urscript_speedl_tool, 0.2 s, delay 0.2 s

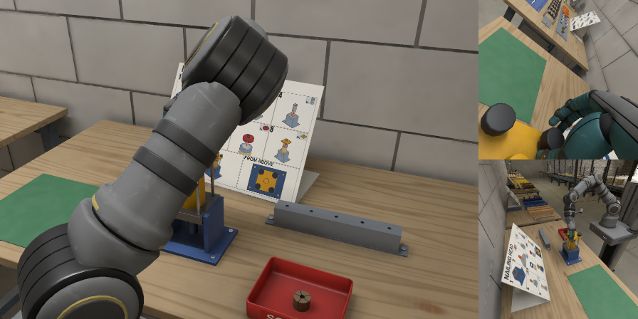R -117 385 805, 2 100 0, -71 1 70, 31, tips 13 17 105, 20 61 106, 5 61 106. Base. Camera 605, 0 47 88, 100 0 0

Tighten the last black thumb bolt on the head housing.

speedl(in_tool([0.000, 0.000, 0.004, -0.01, 0.01, -1.82]), a=5)
rq_move(155)
set_thumb([0.000, 0.000, 0.000])
set_index([0.000, 0.000, 0.000])
set_middle([0.000, 0.000, 0.000])
set_base([0.000, 0.000, 0.00])
